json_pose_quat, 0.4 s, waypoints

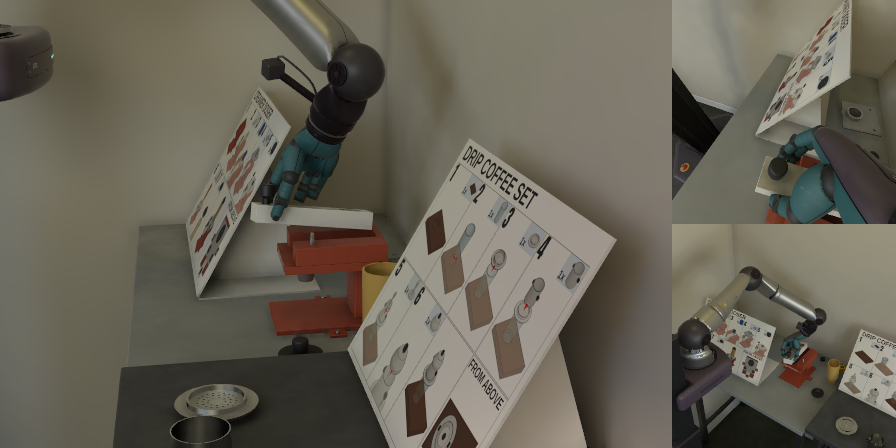R 486 -107 126, -43 -26 -86, -9 97 -25, 34, tips 12 23 124, 24 70 125, 7 72 125, -10 43 56, -22 42 50. Base. Camera 475 -1520 509, 7 96 -28, 100 -7 -1
{"arm": {"position": [0.486, -0.107, 0.126], "rotation": [0.227, 0.014, -0.965, 0.131], "gripper": 0.034, "thumb": [0.012, 0.023, 0.124], "index": [0.024, 0.070, 0.125], "middle": [0.007, 0.072, 0.125], "ring": [-0.010, 0.043, 0.056], "little": [-0.022, 0.042, 0.050]}, "base": [0.000, 0.000, 0.000]}

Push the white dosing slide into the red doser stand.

{"arm": {"position": [0.486, -0.108, 0.118], "rotation": [0.228, 0.034, -0.969, 0.086], "gripper": 0.019, "thumb": [0.020, 0.063, 0.108], "index": [0.022, 0.050, 0.119], "middle": [0.005, 0.052, 0.117], "little": [-0.021, 0.042, 0.051]}, "base": [0.000, 0.001, 0.000]}
